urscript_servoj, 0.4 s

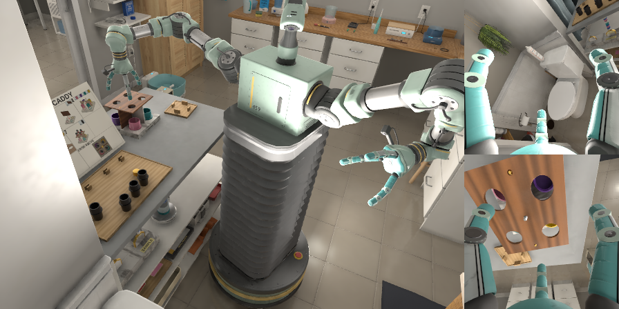R joints 55 106 -63 86 -112 101 -118, 238 -692 176, -1 -1 -100, -37 -93 1, 142, tips 0 -81 147, 70 41 147, -70 41 147. L joints 152 44 82 138 3 134 5, 198 396 321, 85 -48 -21, -53 -80 -29, 142, tips 0 82 147, 71 -41 147, -71 -41 147. Torso joints 390. Base. Camera 939 545 897, -60 -50 -63, -66 75 5
servoj([0.9573, 1.8570, -1.1030, 1.5083, -1.9491, 1.7567, -2.0535]) # right
rq_move(0) # right
set_thumb([0.000, -0.081, 0.147]) # right
set_index([0.070, 0.041, 0.147]) # right
set_middle([-0.070, 0.041, 0.147]) # right
servoj([2.6547, 0.7607, 1.4335, 2.4085, 0.0590, 2.3473, 0.0817]) # left
rq_move(0) # left
set_thumb([0.000, 0.082, 0.147]) # left
set_index([0.071, -0.041, 0.147]) # left
set_middle([-0.071, -0.041, 0.147]) # left
set_torso([0.390])
set_base([0.000, 0.000, 0.0000])

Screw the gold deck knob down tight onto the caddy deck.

servoj([0.9533, 1.8694, -1.0751, 1.5654, -1.9586, 1.7805, -2.0308]) # right
rq_move(22) # right
set_thumb([0.000, -0.071, 0.147]) # right
set_index([0.062, 0.036, 0.147]) # right
set_middle([-0.062, 0.036, 0.147]) # right
set_base([0.000, 0.000, -0.0003])
